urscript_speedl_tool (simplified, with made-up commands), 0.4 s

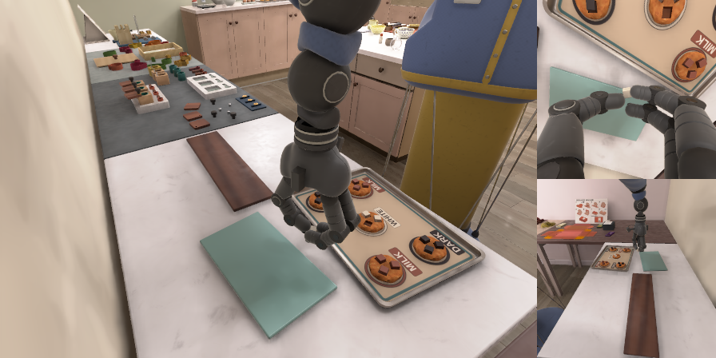R 56 377 366, 0 100 0, 77 0 -63, 3, tips 0 -14 159, 15 14 161, -15 9 159. Camera 1219, -3 58 82, 100 5 0

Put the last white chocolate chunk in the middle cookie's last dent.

speedl(in_tool([0.186, 0.080, 0.003, -0.01, 0.00, 0.16]), a=5)
rq_move(255)
set_thumb([0.000, 0.000, 0.000])
set_index([0.000, 0.000, 0.000])
set_middle([0.000, 0.000, 0.000])
